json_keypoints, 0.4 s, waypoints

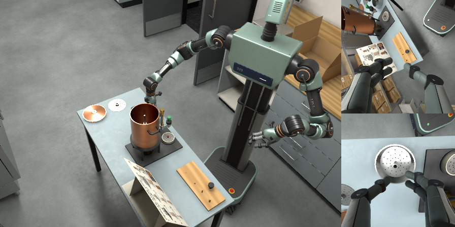R 326 -553 903, 0 1 -100, 33 94 1, 30, tips 0 -24 145, 12 23 147, -12 23 147. L 417 193 1208, 22 -53 -82, -43 70 -57, 23, tips 0 21 145, 12 -20 147, -12 -20 146. Base. Camera 1400 365 2363, -56 -39 -73, -60 80 3
{"right": {"points": [326.6, -553.7, 1022.7, 318.1, -576.1, 902.5, 334.4, -529.1, 902.9], "thumb": [0.0, -24.0, 145.5], "index": [11.5, 22.7, 146.5], "middle": [-11.5, 22.8, 146.8]}, "left": {"points": [390.2, 256.2, 1306.6, 407.3, 208.0, 1195.9, 425.9, 177.5, 1220.6], "thumb": [0.0, 20.7, 145.2], "index": [11.5, -19.8, 146.6], "middle": [-11.5, -19.9, 146.2]}, "base": [0.0, 0.0, 0.000]}

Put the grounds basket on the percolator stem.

{"right": {"points": [310.7, -559.4, 984.8, 301.8, -582.0, 864.7, 319.3, -535.3, 864.9], "thumb": [0.0, -23.9, 145.4], "index": [11.5, 22.8, 146.5], "middle": [-11.5, 23.4, 146.8]}, "left": {"points": [390.5, 256.1, 1306.7, 407.4, 207.9, 1195.9, 426.2, 177.3, 1220.7], "thumb": [0.0, 21.0, 145.3], "index": [11.5, -20.3, 146.6], "middle": [-11.5, -20.1, 146.2]}, "base": [0.1, -0.1, 0.000]}
